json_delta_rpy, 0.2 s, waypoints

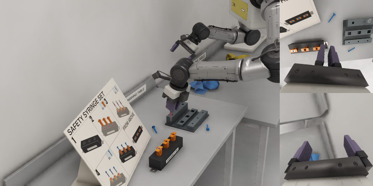R 314 -238 151, 67 0 -74, 59 -62 52, 94. L 462 362 168, 18 -24 -95, -80 -60 0, 14. Base. Camera 682 1614 837, -7 -90 -43, -99 10 -5

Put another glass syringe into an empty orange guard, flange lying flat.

{"right": {"position": {"x": 0.2, "y": 0.1, "z": 0.0}}, "left": {"position": {"x": 20.6, "y": 55.7, "z": -0.2}, "rotation": {"roll": 0.5, "pitch": -0.3, "yaw": 10.5}, "grip": 0.11}}
